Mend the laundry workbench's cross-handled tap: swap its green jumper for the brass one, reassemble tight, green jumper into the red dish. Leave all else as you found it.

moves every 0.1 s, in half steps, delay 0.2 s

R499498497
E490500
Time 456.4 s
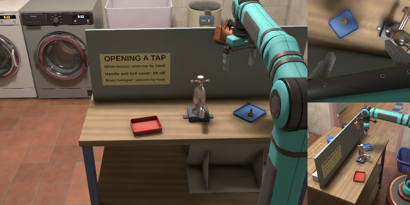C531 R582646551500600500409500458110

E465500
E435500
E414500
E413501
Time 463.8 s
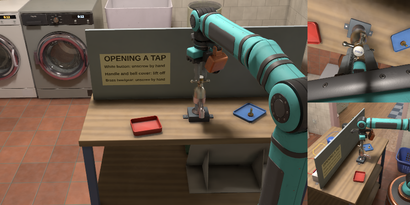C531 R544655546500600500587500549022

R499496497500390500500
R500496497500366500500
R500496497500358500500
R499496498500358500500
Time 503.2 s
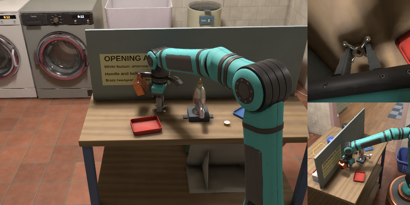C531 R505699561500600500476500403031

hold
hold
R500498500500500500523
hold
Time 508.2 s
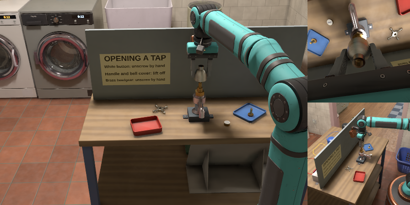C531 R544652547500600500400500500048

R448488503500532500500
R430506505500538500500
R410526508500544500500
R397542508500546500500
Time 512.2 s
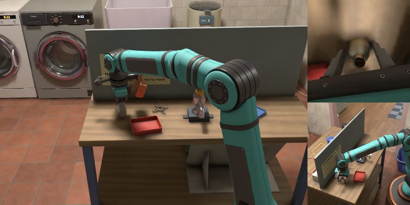C531 R463697554500600500474500597073

R502472499
R502452499
R502432499
R511422499500504500483
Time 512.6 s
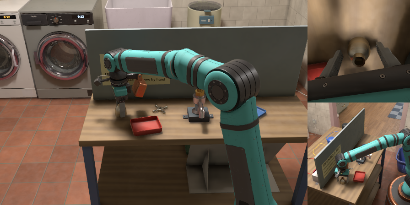C531 R463696554500600500474500597075

R526426497500510500500
R553434495500518500500
R585438490500524500500
R609440489500530500500
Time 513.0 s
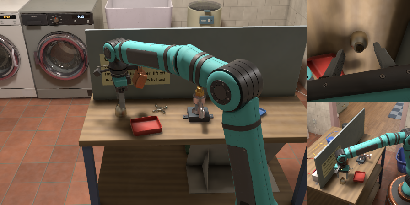C531 R465684554500600500476500597058

R624442487500532500500
R627444486500532500500
R630444486500532500500
R629444486500532500500
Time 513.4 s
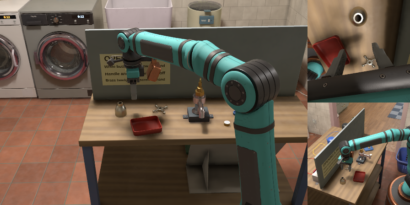C531 R480674553500600500492500600058

R630444486500532498500
R629444486500532498500
R629444486500532498500
R627442486500532500500
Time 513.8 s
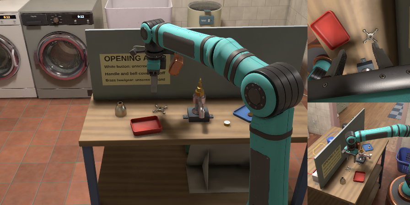C531 R502665551499600500511500599058

R628444486500532498500
R625446487500532498500
R621452486501532498500
R604466488502528499500
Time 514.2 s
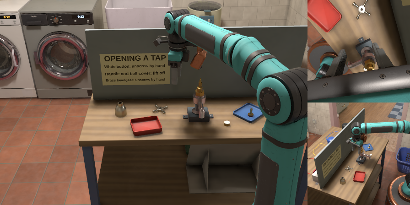C531 R521657549499600500527500596058

R576484490500524500500
R546498494499516498500
R521502498
hold
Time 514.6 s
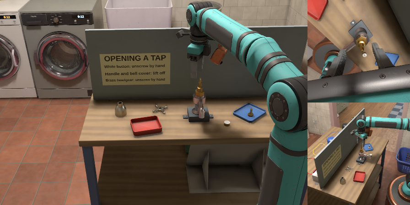C531 R540650547499600500544500590058

hold
hold
hold
R501498497
R500498496
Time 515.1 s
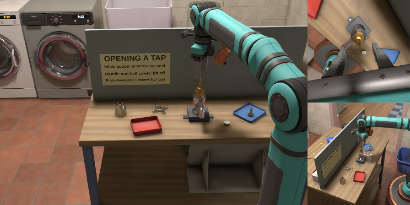C531 R544650547500600500549500587058

hold
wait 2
R499510498500502500500
R499526498
R501552497
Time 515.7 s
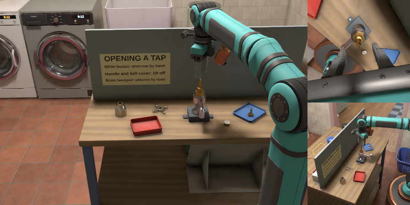C531 R544650546500600500549500587058

R501572497500502500500
R501580497
R501578497
R501562497
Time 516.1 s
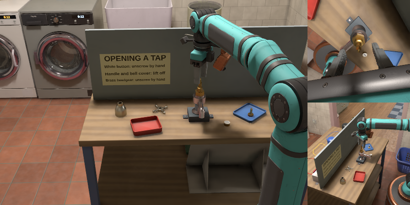C531 R544658546500600500549500587058

R501544497
R501522497
R501510497
hold
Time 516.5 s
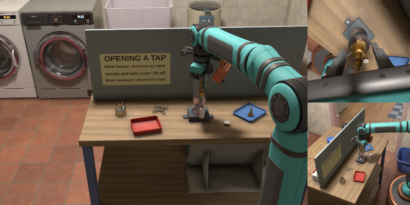C531 R544670546500600500550500587058

hold
R499498498501500502467
hold
hold
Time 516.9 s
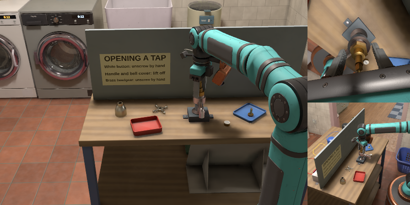C531 R544671546500600500550500587058

R501496497500500500500
R501496497500498500500
R501496497500484500500
R501496497500462500500
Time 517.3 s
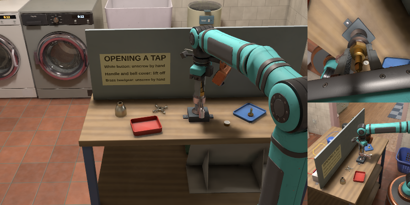C531 R544671546500600500550500587033

R501496497500424500500
R501496497500392500500
R501496497500370500500
R500496498500362500500
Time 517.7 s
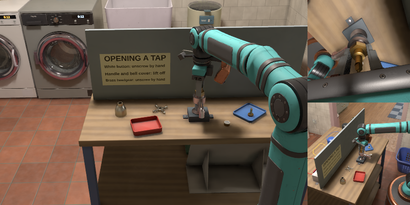C531 R544671546500600500525500597033

R500496498500358500500
R500496498500358500500
R501496498500358500500
R500496497500358500500
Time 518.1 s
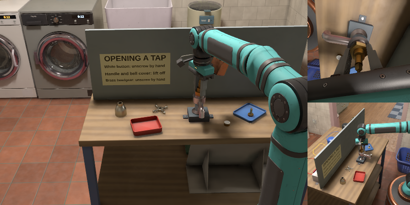C531 R544671546500600500457500590033

R500496497500358500500
R501496497500358500500
R499496498500358500500
R500496498500358500500
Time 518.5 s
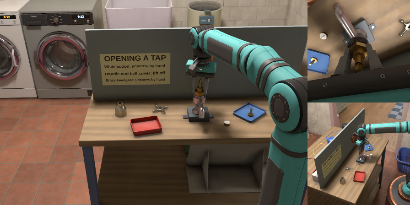C531 R544671546500600500402500518033

R500496498500358500500
R501496498500358500500
R499496497500358500500
R500496497500358500500
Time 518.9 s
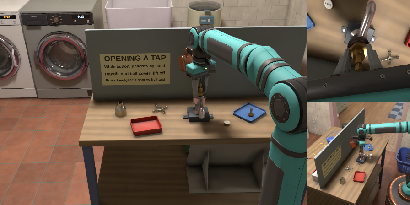C531 R544671546500600500420500439033

R500496497500358500500
R499496498500358500500
R500496498500358500500
R500496498500358500500
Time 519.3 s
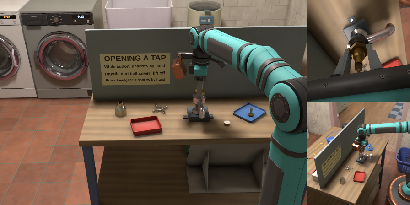C531 R544671546500600500491500400033

R500496498500358500500
R499496497500358500500
R500496497500358500500
R500496497500364500500
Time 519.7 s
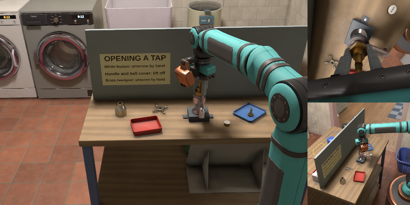C531 R544671547500600500560500420033

R501496497500388500500
R499496498500418500500
R500496498500454500500
hold
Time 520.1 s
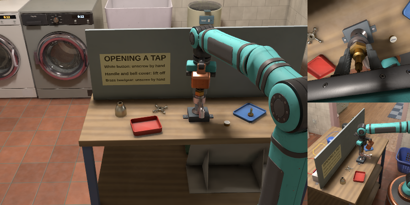C531 R544671547500600500600500492033

hold
R500496498500498500500
hold
hold
hold
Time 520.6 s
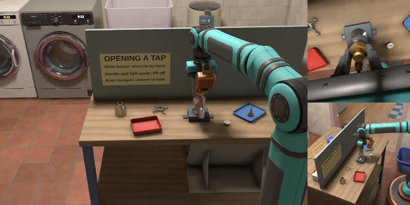C531 R544671547500600500600500506033

hold
hold
R500494498
hold
hold
R500494498500500500525
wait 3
R500498498500508500500
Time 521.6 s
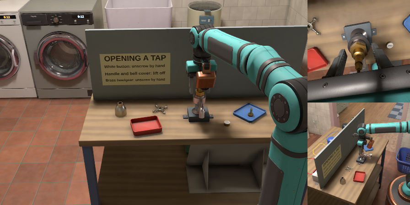C531 R544670546500600500600500506058

R500498498500522500500
R500498498500552500500
R500498498500588500500
R500498498500616500500
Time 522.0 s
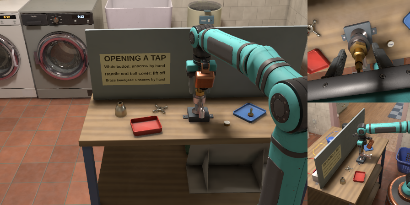C531 R544670547500600500600500499058

R500498498500632500500
R501498497500638500500
R501498497500642500500
R500498497500642500500
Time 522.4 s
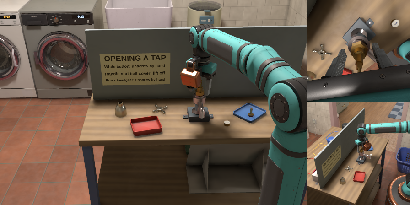C531 R544670547500600500578500437058

R501498498500642500500
R501498498502642501500
R500498498502642500500
R500498498502642500500
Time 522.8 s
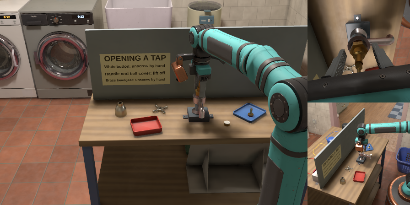C531 R544670547500600500506499400058

R500498498500642500500
R501498497500642500500
R500498497500642500500
R501498498500642500500
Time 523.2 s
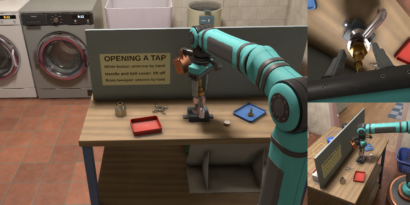C531 R544671547500600500430500428058

R501498498500640500500
R501498498500640500500
R500496498500642500500
R500496498502642498500
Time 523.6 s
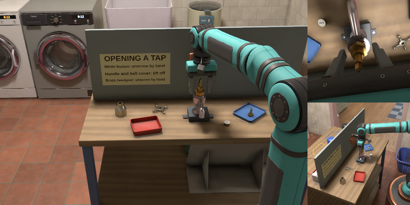C531 R544671547500600500400500503058

R499498498501642497500
R501498497500642500500
R500498497500642500500
R501498498500640500500
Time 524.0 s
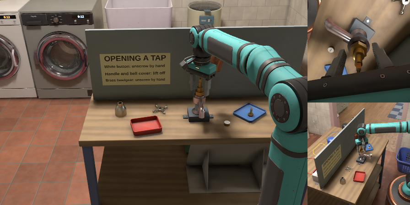C531 R544670546500600500435500576058

R500498500500638500500
R500498500500622500500
R500498498500594500500
R500498498500558500500
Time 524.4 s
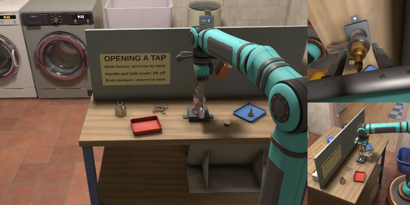C531 R544671547500600500511500599058

R501498497500530500500
hold
hold
R499496498500500500467
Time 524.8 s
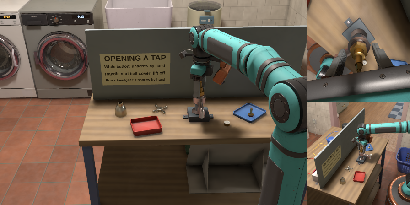C531 R544671547500600500544500590058

hold
hold
R501498497
hold
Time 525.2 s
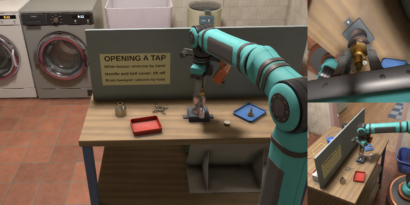C531 R544670547500600500545500589033

hold
R501498497500492500490
R501498497500478500500
R501498497500448500500
R501498497500412500500
R501498497500384500500
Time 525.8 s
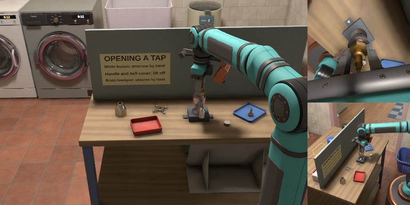C531 R544670547500600500538500592033

R502496498500368500500
R500496498500362500500
R500496498500358500500
R501496498500358500500
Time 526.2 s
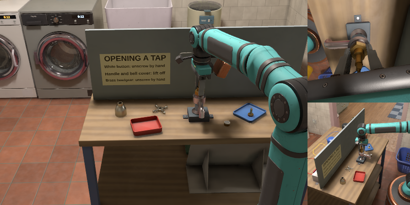C531 R544670546500600500483500599033

R501496498500358500500
R500496500500358500500
R500496500500358500500
R500494500500358500500
